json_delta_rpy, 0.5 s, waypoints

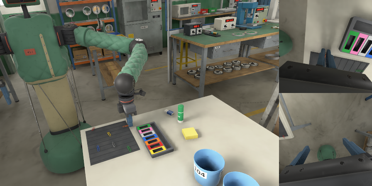R 816 -156 228, 0 0 -100, 0 -100 0, 110. L 904 341 10, 0 0 -100, 100 -9 0, 6. Camera 1589 117 539, -82 34 -46, 42 90 -8

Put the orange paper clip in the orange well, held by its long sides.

{"right": {"position": {"x": -0.1, "y": 0.1, "z": 0.1}, "rotation": {"roll": 0.1, "pitch": -0.1, "yaw": 0.0}}, "left": {"position": {"x": 2.0, "y": 0.2, "z": 14.2}, "rotation": {"roll": -0.4, "pitch": 0.5, "yaw": 0.0}, "grip": 0.07}}
